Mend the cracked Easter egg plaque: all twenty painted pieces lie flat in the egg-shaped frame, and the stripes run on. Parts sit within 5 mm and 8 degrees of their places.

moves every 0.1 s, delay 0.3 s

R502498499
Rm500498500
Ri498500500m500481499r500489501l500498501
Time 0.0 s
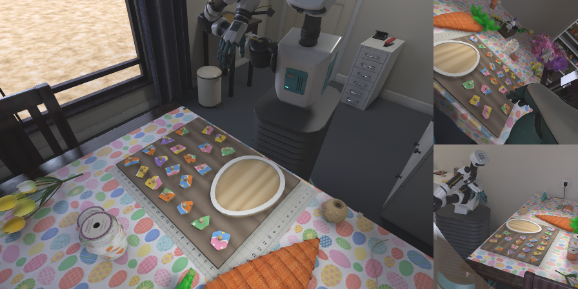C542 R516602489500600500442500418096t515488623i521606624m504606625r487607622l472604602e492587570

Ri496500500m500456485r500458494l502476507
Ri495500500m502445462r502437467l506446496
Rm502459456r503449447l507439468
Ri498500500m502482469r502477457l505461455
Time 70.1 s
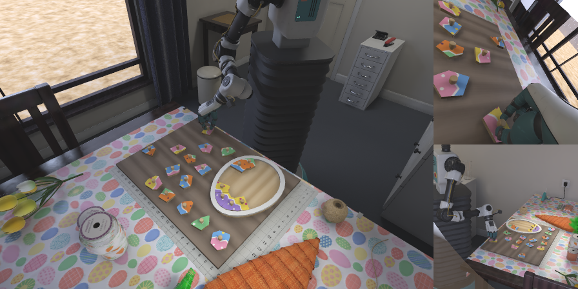C542 R488669467500600500400500492003t515533625i516558627m506544574r490540566l479539559e509619550

R502485500m500500497r500500497l500500498
R504475493501498500500
R507469482501496500500
R514470467500493500500t500504499m500500499r500501499l500501499
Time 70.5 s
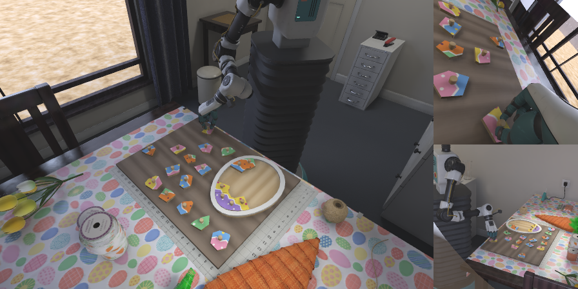C542 R488668467500600500400500492002t515533625i516557626m507544572r490540564l479539558e508619550

R520478453500490500500
R524488444500487500500
R526494440500486500500
R527498440500486500500
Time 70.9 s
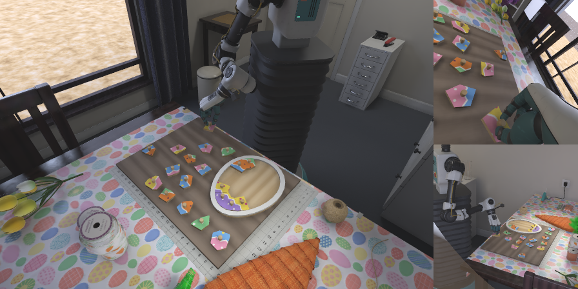C542 R492657459500600500401500485002t515534625i516558626m506544570r490540562l479540556e508621544

R526499440500486501500
R526499439499486501500
R525498440499486500500
R526498440499486499500
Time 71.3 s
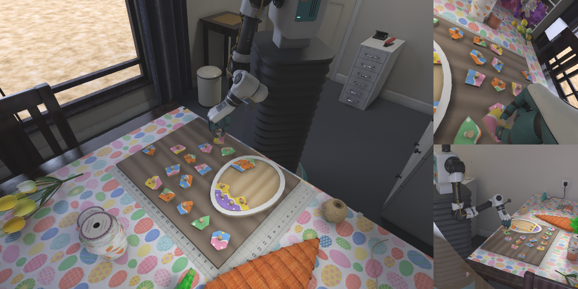C542 R501656435501600501406501467002t515534625i516558626m506544570r490541562l478540556e524629523

R525499441499486500500
R526499441499486500500
R526499441499486500500
R525499442499486500500
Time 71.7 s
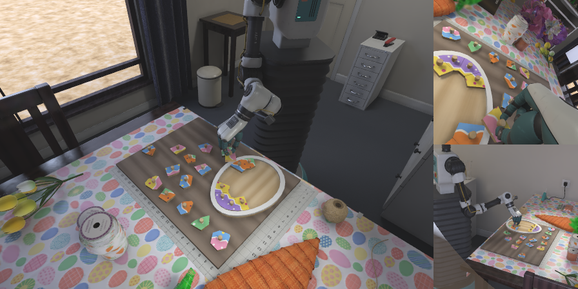C542 R511656410500600501414501449002t515534625i516558626m506544570r490541562l478540556e536628503

R524501444499487500500
R521505451499489500500
R517512460499490499500
R511517475499493499500
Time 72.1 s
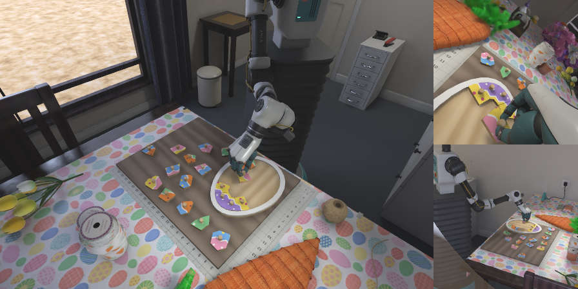C542 R521656386500600501426500433002t515534625i516558626m506544570r490541562l478540556e543622484

R505518488
R502514497
R500507501t502504499i500497499
hold
